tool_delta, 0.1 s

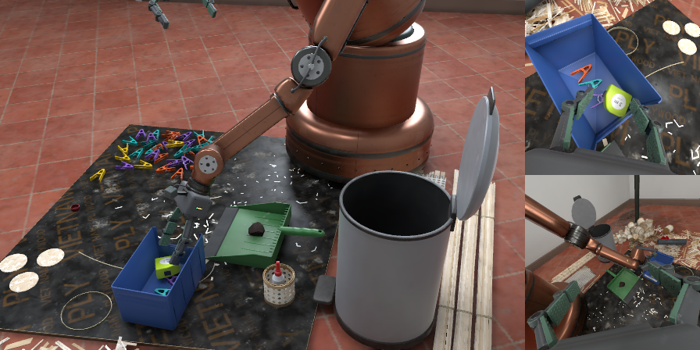R -216 454 1460, 48 54 -69, -82 -1 -58, 138. L -287 944 1071, -46 84 -29, -45 6 89, 82. Camera 1055, -2 56 83, 100 4 0

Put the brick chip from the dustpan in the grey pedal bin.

R500500500 L508500480500500500500
